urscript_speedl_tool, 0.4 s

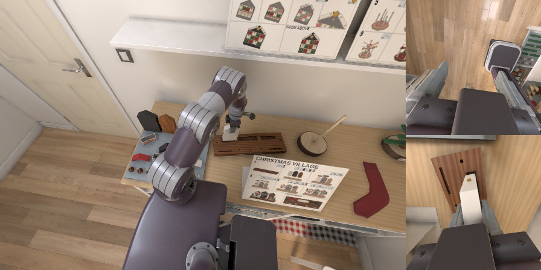R 168 791 520, 1 100 0, -5 0 100, 32. L -433 621 -453, 0 100 0, 17 0 98, 94. Base. Head -80 59. Camera 962, 0 86 52, 100 0 0

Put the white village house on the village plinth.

speedl(in_tool([0.006, 0.005, 0.017, -0.02, 0.00, 0.00]), a=5) # right
rq_move(184) # right
speedl(in_tool([0.000, 0.000, 0.000, 0.00, 0.00, 0.00]), a=5) # left
rq_move(0) # left
set_base([0.000, 0.000, 0.000])
set_head([0.00, 0.00])
